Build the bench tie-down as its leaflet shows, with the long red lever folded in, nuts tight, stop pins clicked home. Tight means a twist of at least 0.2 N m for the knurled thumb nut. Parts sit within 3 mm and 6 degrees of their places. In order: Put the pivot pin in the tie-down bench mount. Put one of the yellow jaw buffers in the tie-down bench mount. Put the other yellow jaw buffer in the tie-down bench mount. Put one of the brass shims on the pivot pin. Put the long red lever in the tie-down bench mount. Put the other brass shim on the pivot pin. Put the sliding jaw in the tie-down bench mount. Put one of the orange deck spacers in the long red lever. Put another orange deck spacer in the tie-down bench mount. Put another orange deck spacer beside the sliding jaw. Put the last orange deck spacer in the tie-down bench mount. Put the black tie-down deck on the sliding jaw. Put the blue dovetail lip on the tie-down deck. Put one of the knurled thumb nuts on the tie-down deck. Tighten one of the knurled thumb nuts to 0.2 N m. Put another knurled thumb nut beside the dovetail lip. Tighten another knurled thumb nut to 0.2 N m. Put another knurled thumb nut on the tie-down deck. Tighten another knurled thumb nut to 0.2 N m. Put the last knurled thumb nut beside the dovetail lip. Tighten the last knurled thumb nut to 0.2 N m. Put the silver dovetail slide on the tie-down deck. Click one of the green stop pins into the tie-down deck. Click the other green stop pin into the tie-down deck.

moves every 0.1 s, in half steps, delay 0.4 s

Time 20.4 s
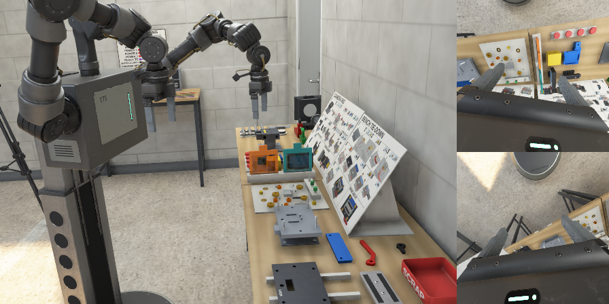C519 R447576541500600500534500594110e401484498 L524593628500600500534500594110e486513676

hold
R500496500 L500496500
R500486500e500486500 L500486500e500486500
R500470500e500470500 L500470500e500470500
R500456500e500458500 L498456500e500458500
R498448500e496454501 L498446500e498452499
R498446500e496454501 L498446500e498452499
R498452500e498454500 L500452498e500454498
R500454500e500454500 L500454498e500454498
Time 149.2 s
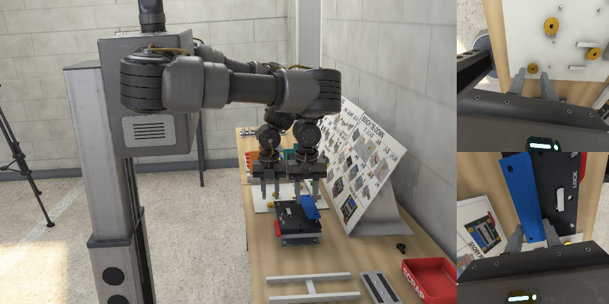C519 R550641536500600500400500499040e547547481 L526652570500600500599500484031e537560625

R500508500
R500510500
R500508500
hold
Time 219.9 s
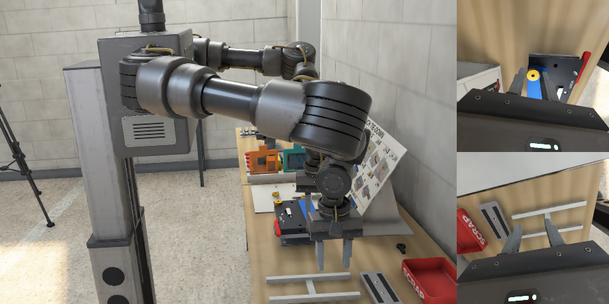C519 R549639450501600500400501497047e534540399 L553641512500600500400500506031e549540564

L500500500500386500500
L500500500502386500500e500496498
L498500500500388500500
L500498498500388500500e501494496
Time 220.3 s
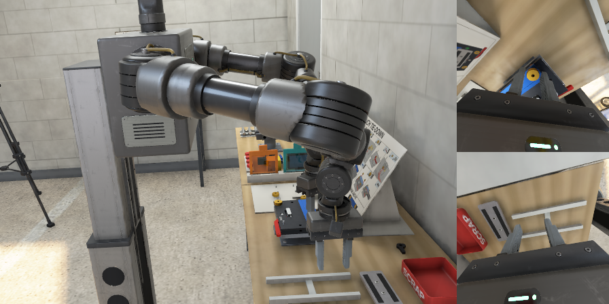C519 R550639450501600500400501497047e534540399 L553641512500600500425500434031e549547567

L498500500500386500500
L500500500500386500500e501494494
L498502500500386500500e500498498
L500498500500386500500e501490496
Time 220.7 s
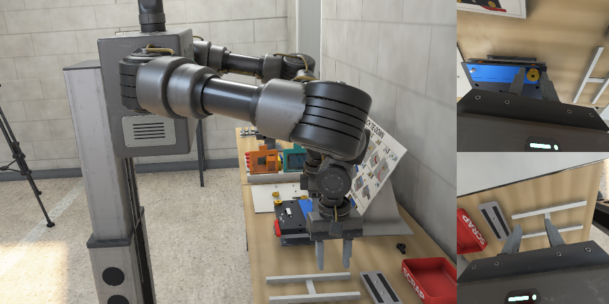C519 R549640450501600500400501497047e534541399 L553641512500600500493500400031e549548567

L500500500500386500500
L500500500500388500500e500500500
L500500500500388502500e500502498
L500498500500386500500e501492496
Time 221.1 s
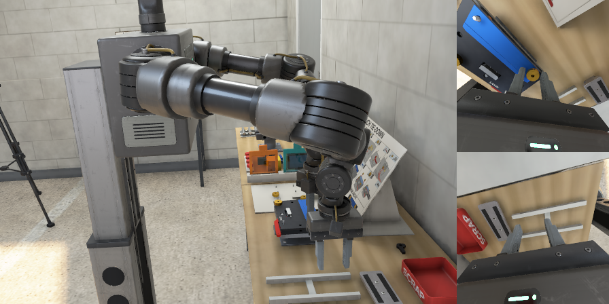C519 R550639450501600500400501497047e534540399 L553641512500600500566500425031e549547567

L498500500500386500500
L500500502500386500500e500498502
L500500502500386500500
L500498500500410500500
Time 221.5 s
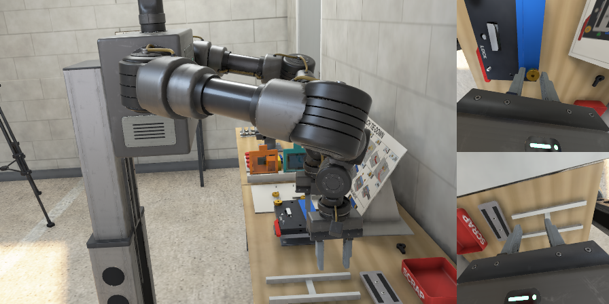C519 R550639450501600500400501497047e534540399 L553641512500600500600500493031e549548567

L498502500500452500500e499508502
L500500500500486500500
hold
hold
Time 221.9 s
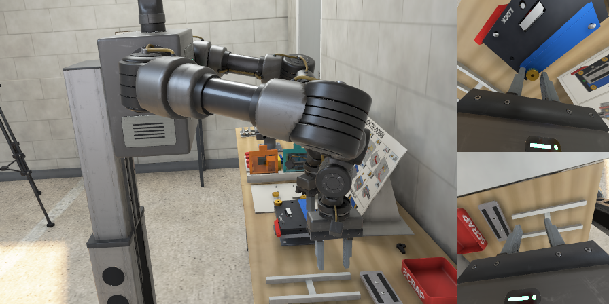C519 R550639450501600500400501497047e534540399 L553641512500600500575500566031e548548567

L500500500500500500469
hold
hold
hold
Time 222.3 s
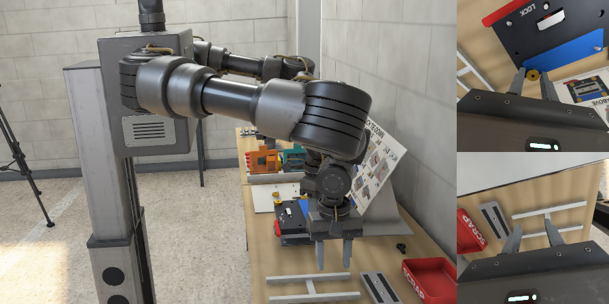C519 R549639449501600500400501497047e534540399 L553641512500600500560500580031e548549567

hold
hold
L500500500500508500500
L500500500500544500500
L500500500500584500500
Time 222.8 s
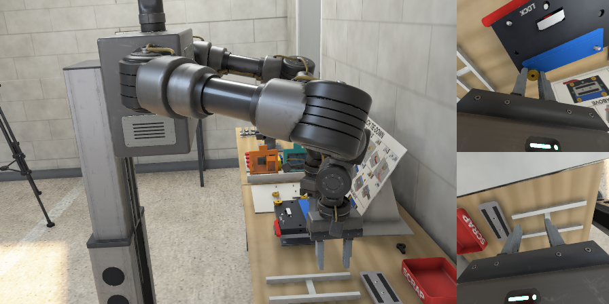C519 R550639450501600500400501497047e534540399 L553641512500600500559500580022e548549567

L500500500500608500500
L500500500500614500500e504466489
L500500500500614500500
L500500500500612500500
L500500500500614500500
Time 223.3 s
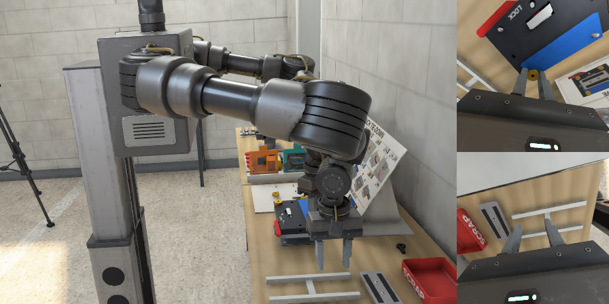C519 R549639450501600500400501497047e534540399 L553641512500600500579500561022e548547567

L500500500500612500500e499466486
L500500500500614500500
L500500500500614500500
L500500500500612500500e499488494
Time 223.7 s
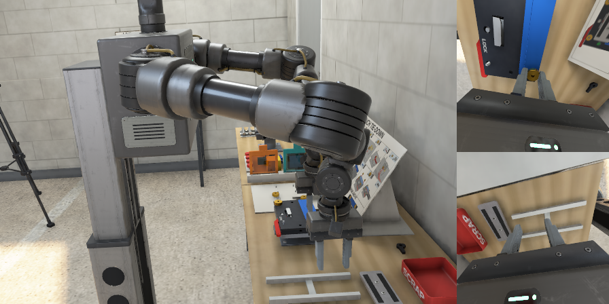C519 R549639450501600500400501497047e534541399 L553641512500600500599500487022e549541564

L500500500500612500500e500498498
L500500500500614500500e500502500
L500500500500616500500e500504500
L500500500500614500500e500502500
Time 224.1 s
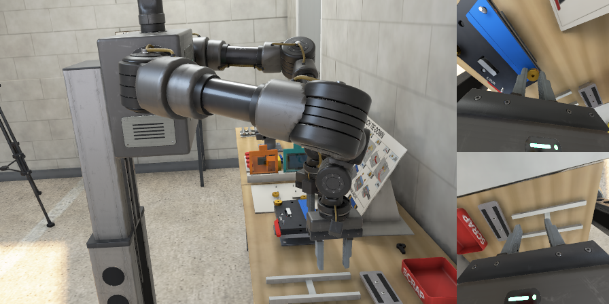C519 R549639450501600500400501497047e534541399 L553641512500600500560500420022e549535561

L500500500500614500500e500498498
L500500500500614500500e500500500
L500500500500614500500e500500500
L500500500500614500500e500502500
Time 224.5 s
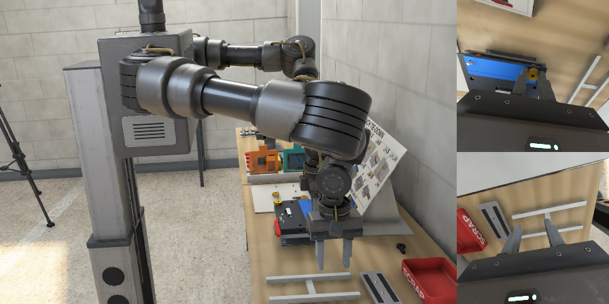C519 R550639450501600500400501497047e534540399 L553641512500600500487500401022e549535561

L500500500500614500500e500500498
L500500500500614500500e500498498
L500500500500614500500e500500500
L500500500500614500500e500500500
